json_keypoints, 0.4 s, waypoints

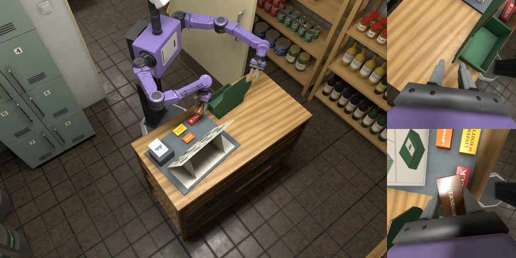R 463 -202 1000, 1 -29 -96, -100 -2 0, 53. L 686 138 1063, 2 -50 -87, -100 -5 0, 34. Base. Camera 980 -1237 2583, -26 46 -85, 89 46 -2
{"right": {"points": [462.3, -167.1, 1114.6, 500.1, -201.5, 1000.0, 426.8, -202.7, 999.7]}, "left": {"points": [683.1, 197.6, 1166.9, 658.7, 136.7, 1062.8, 712.9, 139.4, 1062.7]}, "base": [0.0, 0.0, 0.000]}

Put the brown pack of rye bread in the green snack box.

{"right": {"points": [455.0, -107.9, 1132.0, 502.9, -124.1, 1017.5, 438.5, -154.7, 1017.1]}, "left": {"points": [683.3, 197.8, 1166.5, 659.0, 136.9, 1062.4, 713.2, 139.6, 1062.3]}}
